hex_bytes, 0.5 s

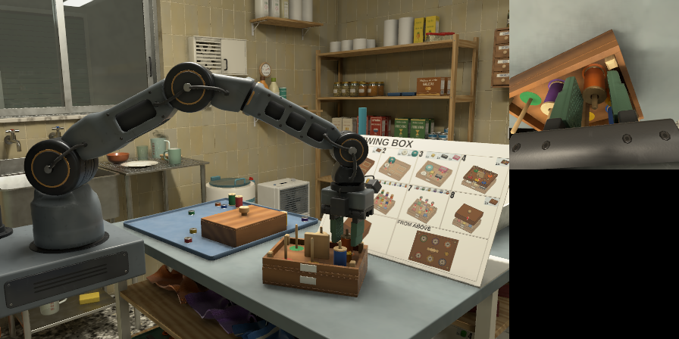R 188 302 892, 0 100 -1, 81 0 -59, 32. Base. Camera 381, 0 17 99, 100 2 0

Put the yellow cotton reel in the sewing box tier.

9636064F980A7DF8008CC800800800
